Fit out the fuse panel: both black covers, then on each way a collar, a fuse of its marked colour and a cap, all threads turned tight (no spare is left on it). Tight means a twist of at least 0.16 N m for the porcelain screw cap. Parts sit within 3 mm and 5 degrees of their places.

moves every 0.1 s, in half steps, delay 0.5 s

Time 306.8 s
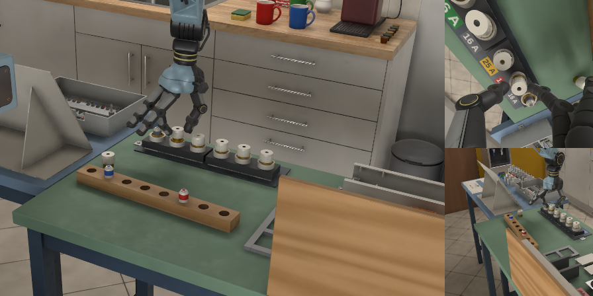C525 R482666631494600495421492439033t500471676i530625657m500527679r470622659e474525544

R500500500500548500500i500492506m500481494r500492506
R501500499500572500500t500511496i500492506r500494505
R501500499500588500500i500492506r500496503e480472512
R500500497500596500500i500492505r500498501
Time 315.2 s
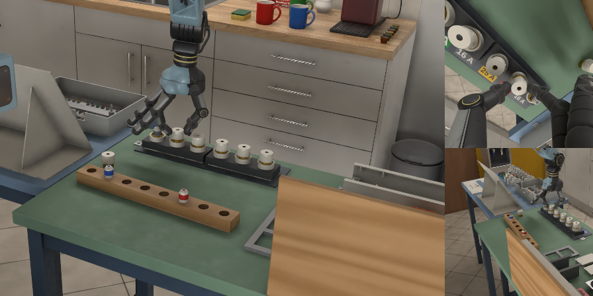C525 R482667630493600498402493481027t500474675i530615665m500525677r470617664e472521546

R499500499500596500500
R499500499500598500500
R499500499500598500500
R499500499500598500500i500500499r500499500
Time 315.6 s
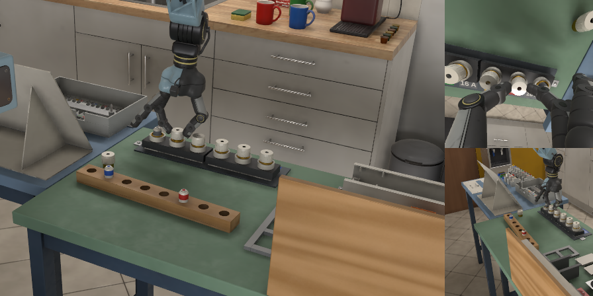C525 R482667630493600503410493543027t500474675i530608670m500524677r470607670e467516548

R499500499500600500500
R499500499500602500500i500499500r500499500
R499500499500604500500i500495502r500497501
R497500500500604500500
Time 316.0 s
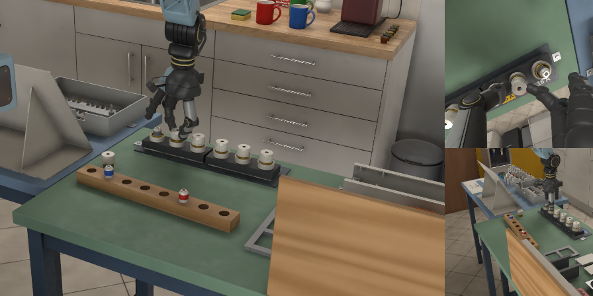C525 R482667630497600507460492591027t500474675i530603673m500524677r470601674e458510554

R497500500499602499500i500494503r500496501
R497500500499600499500
R499500501500600500500
R500498500500600500500
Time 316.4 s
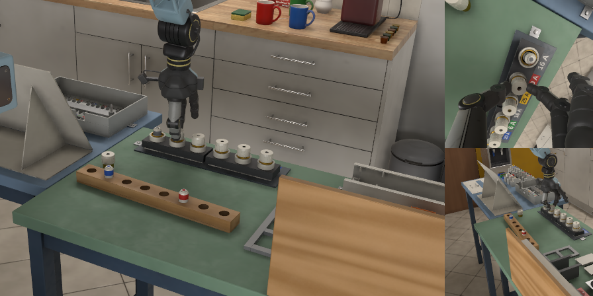C525 R481667630503600507541492591027t500474675i530602673m500524677r470598675e446508560

R500500500500598500500
R500500500500598500500
R500498500500596500500
R500500500500592500500
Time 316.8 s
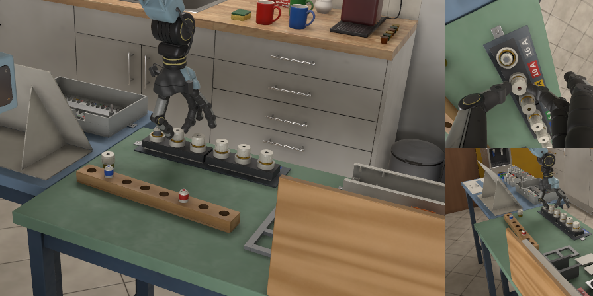C525 R481667630507600504588492547026t500475675i530596676m500524677r470594676e432510567

R499500501500572500500
R499500501500550500500
R500500500500538500500
R501500501500538500500
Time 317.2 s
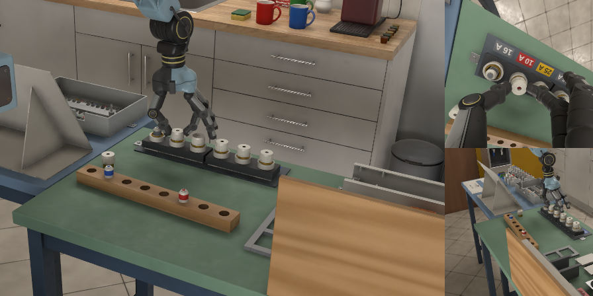C525 R481667630507600499597493477026t500474675i530596676m500524677r470594676e421515572

R501500501500538500500
R500502500500536500500
R500502500500536500500
R501502501500536500500
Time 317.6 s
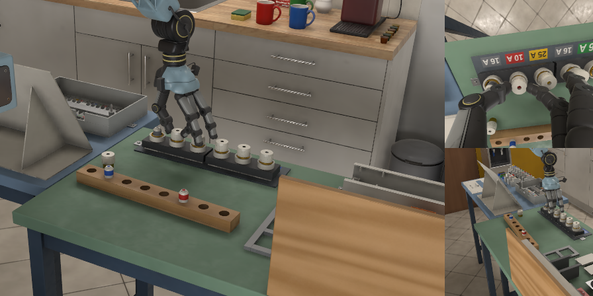C525 R481667630506600495576493435026t500475675i530596676m500524677r470594676e417518574

R501502501500528500500
R501504501500520500500
R500504500500514500500
R500504500500514500500
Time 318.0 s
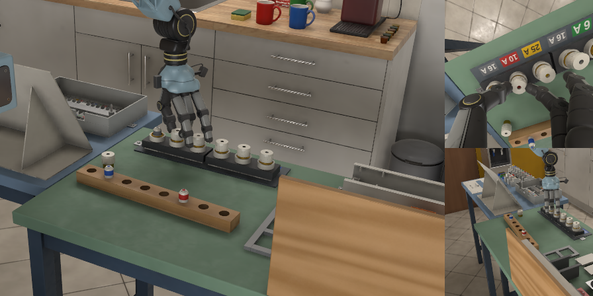C525 R481667630504600494556493417024t500475675i530596676m500523677r470594676e415521575

R500500500500498500500
hold
hold
hold
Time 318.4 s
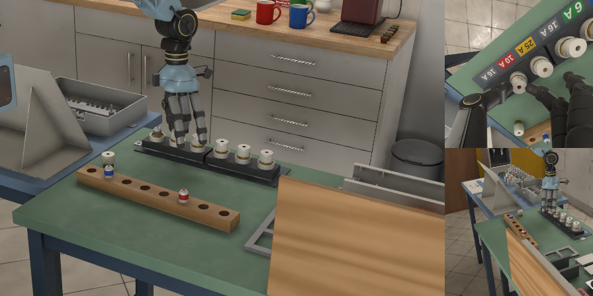C525 R481667630503600493540493409024t500476675i530596676m500523677r470594676e414522575

hold
R501502501500502500500t500511496i500499500m500482494
R501498501t500504499m500493498
R501486501t500499500i500501500m500500501
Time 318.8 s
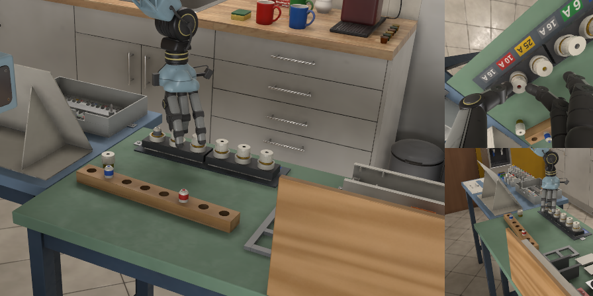C525 R481667630503600493540493409024t500476675i530596676m500523677r470594676e414522575

R497472497500498500500i500501500m500501500
R477460486500482500500t500499500
R453462474500464500500t500496501i500509495m500504500r500510495
R429476464499446499500t500492500i500517490m500507500r500520489
R416492455499434499500t500491501i500522486m500508501
R409500450499428499500m500506500r500518488
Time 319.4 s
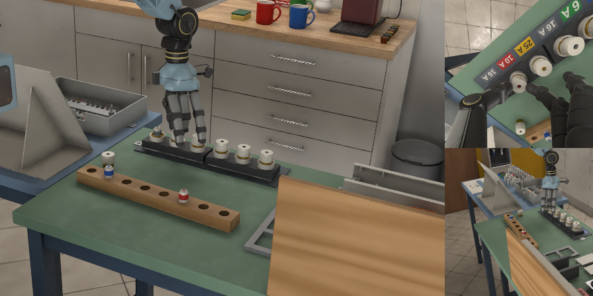C525 R481664630503600493540493409025t500475675i530596676m500524678r470594676e414519575

R409500450499428499500t500496500i500512491r500513491
R409500450497430500500i500507494r500509493
R410502452499430501500i500505496r500505496
R422514457499438501500t500499500
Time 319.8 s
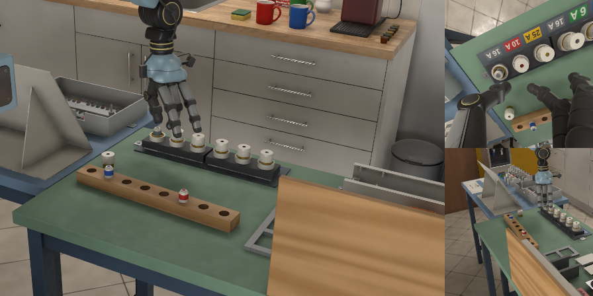C525 R468659623506600495570493429037t500469675i530611667m500530678r470611667e407504573

R437526464499450501500
R457532478499466501500
R476528488500482500500
R490518493500492500500
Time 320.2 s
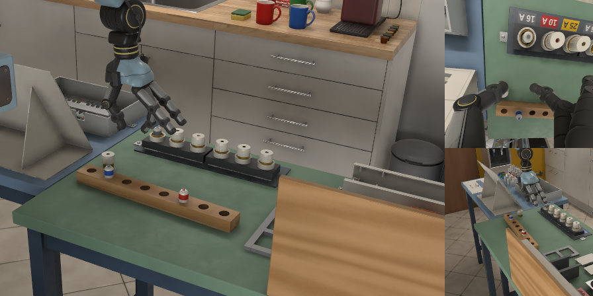C525 R446659612508600499598492480044t500465676i530624658m500533678r470624657e403491568

R496508496
hold
hold
R500500500500500500500
